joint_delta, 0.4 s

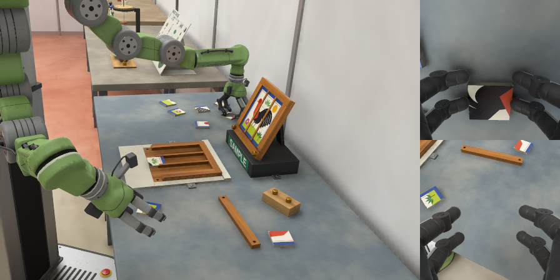R joints 43 -9 67 55 107 -146 70, 500 -342 945, 40 58 -71, 82 -57 0, 70, tips 18 -43 146, 18 43 145, -18 43 146, -18 -43 145. L joints 44 44 21 24 34 -108 145, 503 608 803, 0 0 -100, 90 -43 0, 46, tips 18 31 132, 18 -30 132, -18 -33 133, -18 33 132. Torso joints 675. Base. Camera 800 -1064 1510, -20 87 -44, 96 26 7

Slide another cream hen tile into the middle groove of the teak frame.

R500499500500500500500499t500499500i500500500m500500500r500500500 L500499500501500500500493t500500504i500507496m500506497r500494498
